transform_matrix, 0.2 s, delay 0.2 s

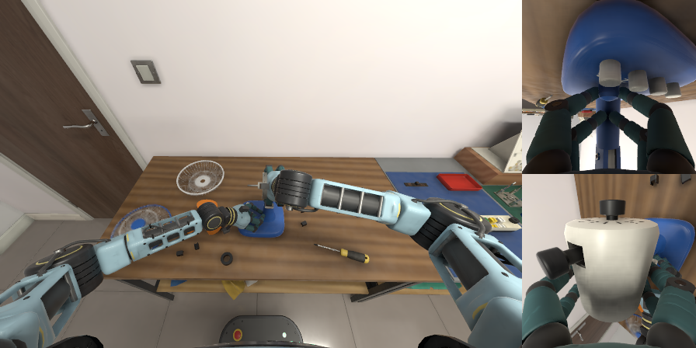R 499 -36 236, 65 13 -75, -76 1 -66, 81, tips 19 -46 131, 19 51 131, -19 51 132, -19 -47 132. L 483 9 55, 35 -68 -65, 89 46 0, 20, tips 19 18 130, 19 -18 130, -19 -11 128, -19 8 127. Base. Head 0 47. Camera 135 1 681, 68 0 -73, 0 -100 0
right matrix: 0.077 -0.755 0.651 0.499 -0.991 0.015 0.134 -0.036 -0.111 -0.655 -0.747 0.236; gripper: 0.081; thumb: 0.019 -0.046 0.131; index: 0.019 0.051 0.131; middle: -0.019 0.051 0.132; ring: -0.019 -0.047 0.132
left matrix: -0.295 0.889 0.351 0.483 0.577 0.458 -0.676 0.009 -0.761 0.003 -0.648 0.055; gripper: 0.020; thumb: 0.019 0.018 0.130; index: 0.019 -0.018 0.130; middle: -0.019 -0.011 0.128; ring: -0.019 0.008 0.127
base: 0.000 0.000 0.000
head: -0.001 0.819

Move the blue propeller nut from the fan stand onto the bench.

right matrix: 0.081 -0.755 0.651 0.497 -0.991 0.010 0.135 -0.036 -0.109 -0.656 -0.747 0.237; gripper: 0.066; thumb: 0.018 -0.007 0.123; index: 0.016 -0.010 0.112; middle: -0.022 -0.014 0.112; ring: -0.022 0.013 0.112
left matrix: -0.294 0.889 0.352 0.483 0.576 0.458 -0.677 0.009 -0.763 0.004 -0.647 0.060; gripper: 0.005; thumb: 0.019 0.008 0.126; index: 0.019 -0.001 0.123; middle: -0.019 -0.003 0.125; ring: -0.019 0.002 0.124
